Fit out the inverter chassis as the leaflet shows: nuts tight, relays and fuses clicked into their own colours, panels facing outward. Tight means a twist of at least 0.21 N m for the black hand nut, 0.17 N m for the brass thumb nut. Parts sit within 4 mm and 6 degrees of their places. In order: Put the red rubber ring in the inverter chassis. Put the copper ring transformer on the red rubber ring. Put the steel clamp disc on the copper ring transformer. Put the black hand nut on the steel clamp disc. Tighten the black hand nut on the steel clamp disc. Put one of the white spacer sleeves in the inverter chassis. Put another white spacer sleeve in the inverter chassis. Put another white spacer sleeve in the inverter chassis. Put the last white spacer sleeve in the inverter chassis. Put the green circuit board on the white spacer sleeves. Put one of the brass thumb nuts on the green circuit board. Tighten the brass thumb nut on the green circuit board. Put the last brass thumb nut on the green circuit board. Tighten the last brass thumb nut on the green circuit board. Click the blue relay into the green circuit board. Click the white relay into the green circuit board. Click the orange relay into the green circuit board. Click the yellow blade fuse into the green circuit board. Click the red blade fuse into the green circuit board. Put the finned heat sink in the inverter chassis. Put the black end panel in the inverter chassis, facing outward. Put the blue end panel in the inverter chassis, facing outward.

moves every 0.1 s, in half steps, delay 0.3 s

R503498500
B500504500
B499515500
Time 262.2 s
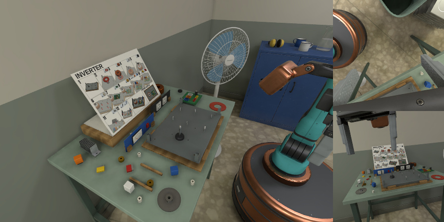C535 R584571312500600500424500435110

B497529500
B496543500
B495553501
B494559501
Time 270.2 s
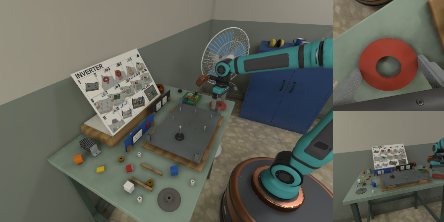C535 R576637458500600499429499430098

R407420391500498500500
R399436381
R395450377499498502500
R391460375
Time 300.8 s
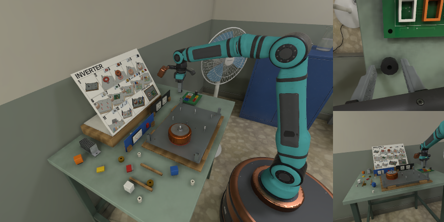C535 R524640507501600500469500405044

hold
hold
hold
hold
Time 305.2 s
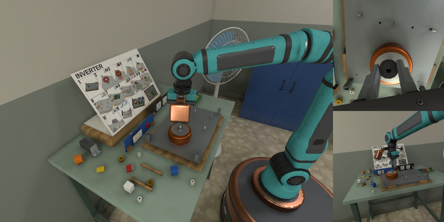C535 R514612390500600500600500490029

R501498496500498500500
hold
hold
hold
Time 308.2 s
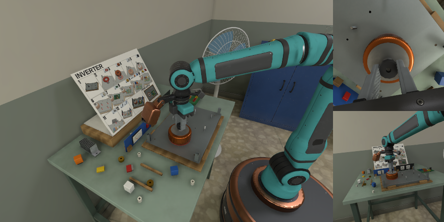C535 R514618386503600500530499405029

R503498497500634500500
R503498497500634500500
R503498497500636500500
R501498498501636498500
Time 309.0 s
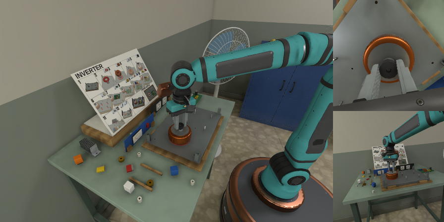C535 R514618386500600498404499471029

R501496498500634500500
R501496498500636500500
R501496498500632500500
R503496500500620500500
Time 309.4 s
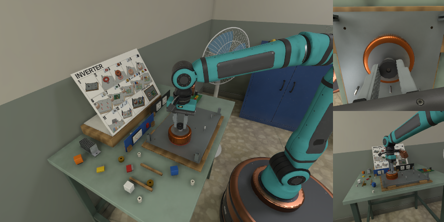C535 R513619386498600498411499547029

R503496500500602500500
R503496500500568500500
hold
hold
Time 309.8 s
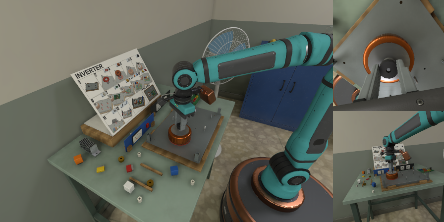C535 R513619386498600500464499593029

hold
hold
R501496498500500500515
R501496498500500500509
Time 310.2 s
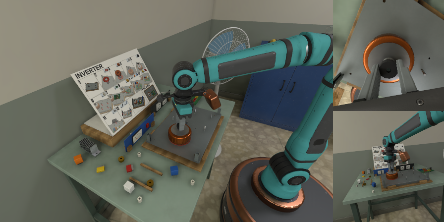C535 R513619386498600500478499598029

hold
R503498500
hold
R504498501500500497500
R504498501500494494500
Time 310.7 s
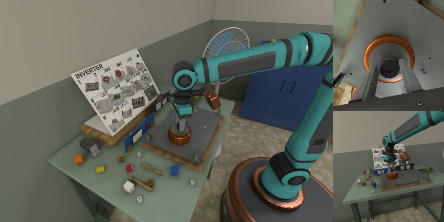C535 R513618386498600500478499598038

R504498501501468496500
R503498500500438497500
R504496498500402500500
R503496500500378500500
R503498500500364500500
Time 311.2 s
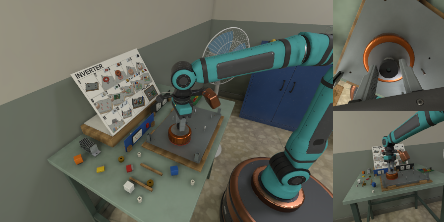C535 R513619386500600500469500595038

R503498500500360500500
R503498500500360500500
R503496500500360503500
R503496500500358503500
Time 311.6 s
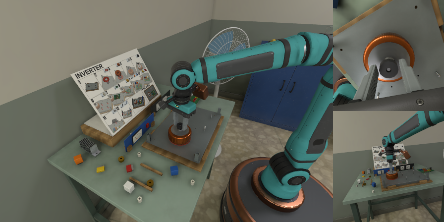C535 R513619386501600500416501554038

R503498500500358503500
R503498500500358500500
R503498500500358500500
R503496500500358500500
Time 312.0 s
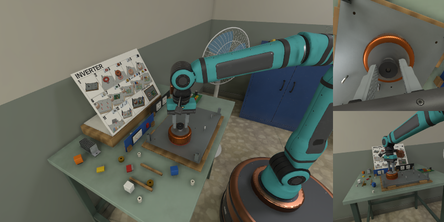C535 R513618386500600500403500475038

R503496500499358502500
R503496500499360502500
R503498500499360502500
R503498500499360502500
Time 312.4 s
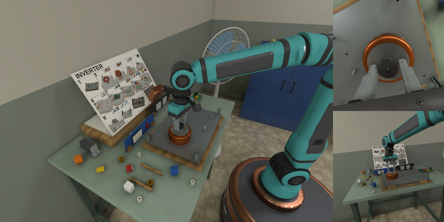C535 R513619386501600500453501412038

R503498500499358502500
R503498500500358500500
R503498500500358500500
R503496500500358500500
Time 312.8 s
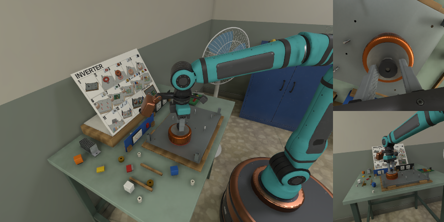C535 R513619386500600500532500405038

R502496501498358499500
R502496501498360499500
R502498501500360500500
R503498500500360500500
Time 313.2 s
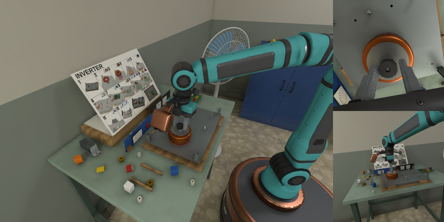C535 R514619386500600500592500460038

R503498500500360500500
R503498500500374500500
R501498498501394498500
R503496500501430498500
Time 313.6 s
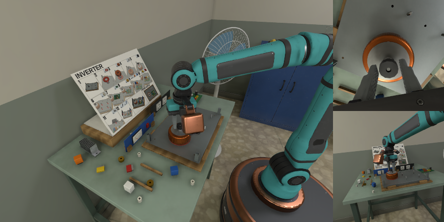C535 R514619386499600500592500539038

R501496498501468498484
R503496500500518500500
R503498500500560500500
R503498500500600500500
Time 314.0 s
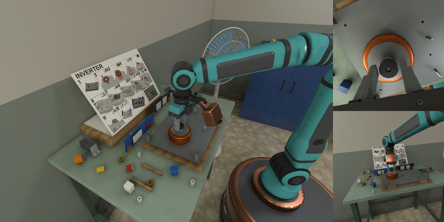C535 R513619386500600500556500583038

R503498500500624500500
R503498500500636500500
R503498500500640500504
R503498500500642500500
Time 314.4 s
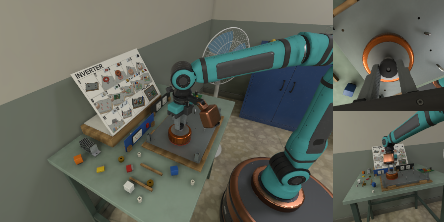C535 R513619386500600500581500559029

R503498500500642500500
R503498500500642500500
R503498500502642501500
R503498500502642501500
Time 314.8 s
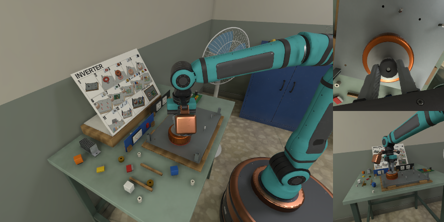C535 R513619386500600500598500481029

R503498500502642501500
R503496500502642501500
R503496500502642501500
R503496500502642501500
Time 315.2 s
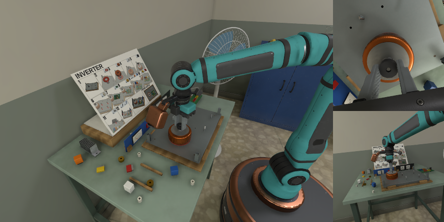C535 R513619386500600500553500415029

R503496500500642500500
R503496500500642500500
R503496500501642498500
R503496500501642498500
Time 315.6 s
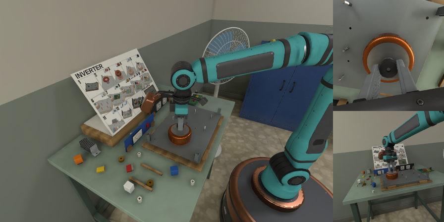C535 R513619386500600500473500404029

R503496500501642498500
R503496500501642498500
R503496500501642498500
R503496500500642500500
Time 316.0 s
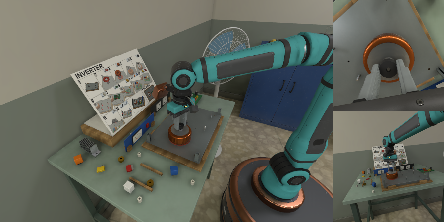C535 R513619386500600500411500454029

R503496500500642500500
R503496500498640499500
R503496500498638499500
R503496500498626499500
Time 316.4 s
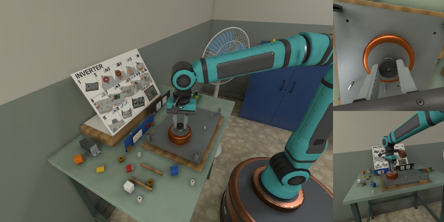C535 R513619386499600500406499535029

R501496498498608499500
R501496498498570499500
R501496498498536499500
hold
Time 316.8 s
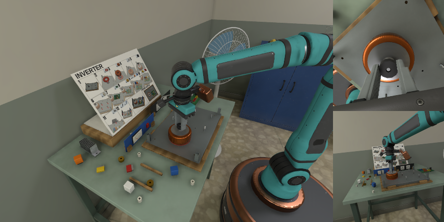C535 R513619386500600500457500590029

hold
hold
hold
R503496500499468502515
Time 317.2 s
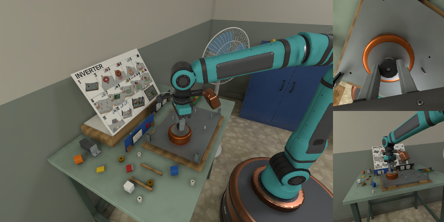C535 R513619386500600500479500598029

R503496500499436502509
R503496500500400500500
R503498500500378500500
R503498500500364500500
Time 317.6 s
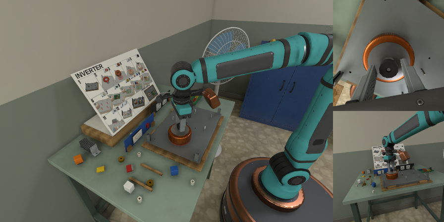C535 R513619386500600500466500594038

R504498498500360500500
R504496498502358501500
R503496500500358503500
R503496500499358502500
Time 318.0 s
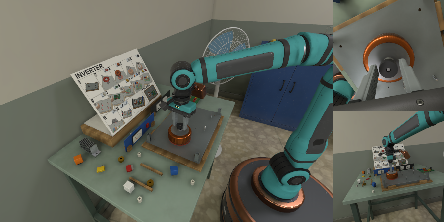C535 R513619386501600500411501546038

R503498500500358500500
R503498500500358500500
R503498500500358503500
R503496500499360502500
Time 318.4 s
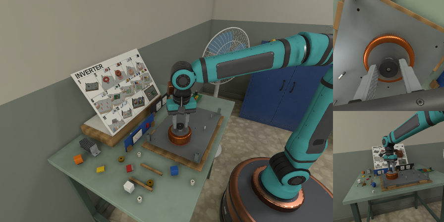C535 R513619386501600500406501466038

R503496500499360502500
R503498500500358500500
R503498500499358502500
R503498500499358502500
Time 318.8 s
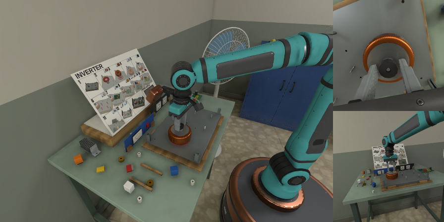C535 R514618386500600500461500408038

R503496500499358502500
R502496501500358500500
R502498501500360500500
R502498501500360500500
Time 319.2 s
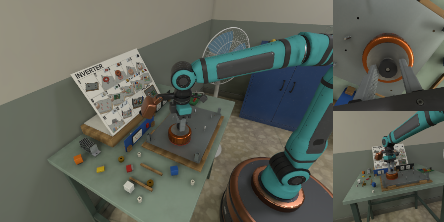C535 R514619386500600500541500409038

R503498500500360500500
R503496500498358499500
R503496500498358499500
R503498500498358499500
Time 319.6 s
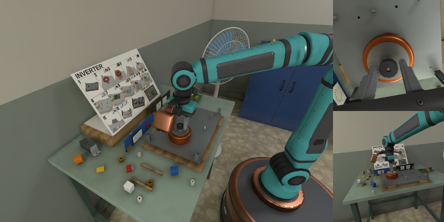C535 R513619386500600500595501468038

R503498500500362500500
R503498500500374500500
R501498498500394500500
R501498498500430500500
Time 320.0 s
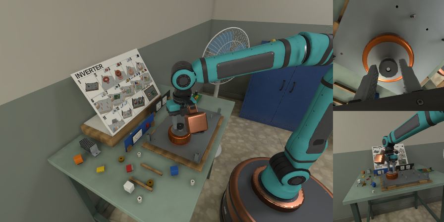C535 R514619386500600500588500548038

R501498498501470498484
R503498500501518498500
R503498500500560500500
R503498500500598500500
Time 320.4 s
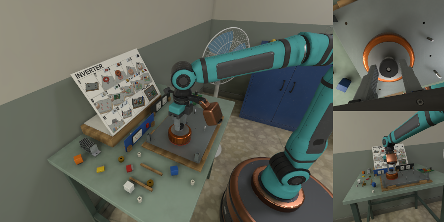C535 R513619386500600499556500583032

R503498500500624500500
R503498500500636500500
R503498500500640500504
R503498500500640500500
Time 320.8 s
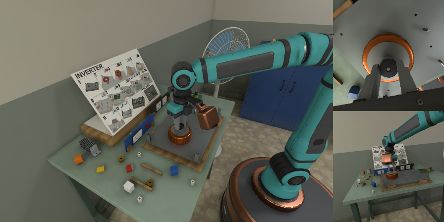C535 R514619386500600500587500550029

R503498500500642500500
R503498500500642500500
R503498500500642500500
R503498500500642500500
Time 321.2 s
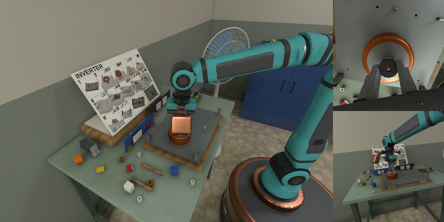C535 R513619386500600500596500471029

R503498500500642500500
R503498500500642500500
R504498498500640500500
R504498498500640500500
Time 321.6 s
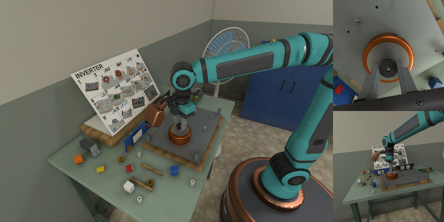C535 R513619386500600500543500410029

R504498498500642500500
R504498498500642500500
R504498498500642500500
R504498498500642500500
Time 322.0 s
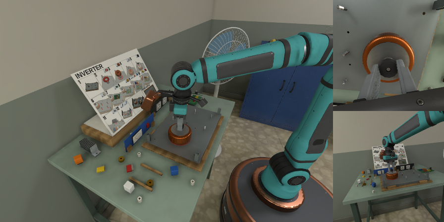C535 R513619386500600500463500407029

R504498498500642500500
R504496498500642500500
R504496498500640500500
R503496497500640500500
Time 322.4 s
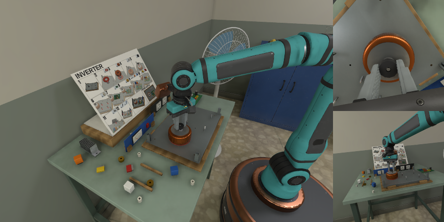C535 R513619386500600500407500464029

R503496497500640500500
R503496497500642500500
R503496497500640500500
R501496498500626500500
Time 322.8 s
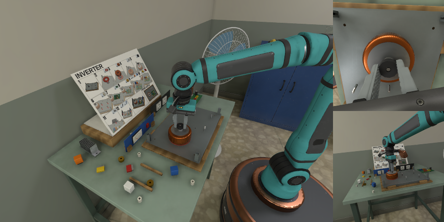C535 R514619386500600500410500543029

R501496498500606500500
R501496498500570500500
hold
R501496498500512500500
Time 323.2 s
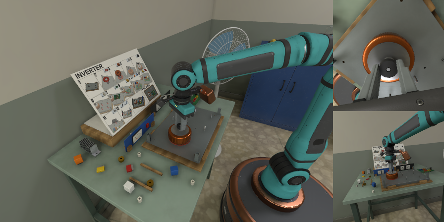C535 R514619386500600500464500593029

hold
hold
hold
R503498500500500500500
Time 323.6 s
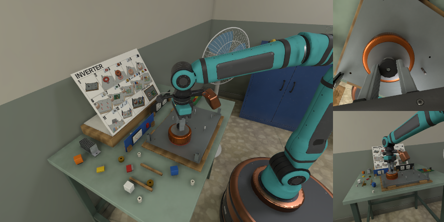C535 R514619386500600500479500598029

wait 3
R501496498500468500514
R501496498500434500509
R501496498500398500500
R503496500500378500500
R503498500500366500500
